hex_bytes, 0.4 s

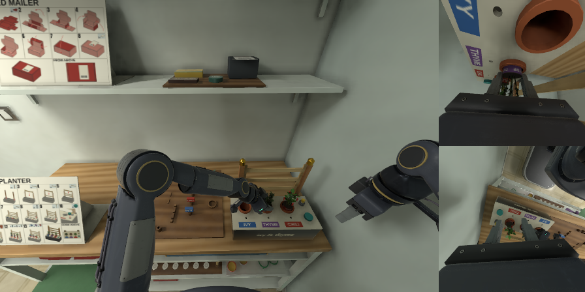R 354 389 218, -7 99 15, -90 0 -44, 41. L 209 582 373, 67 72 19, -27 0 96, 40. Base. Camera 721, 0 59 81, 100 0 0

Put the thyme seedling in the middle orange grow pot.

8008008008008008009F68008018008128037EC6E3800800800
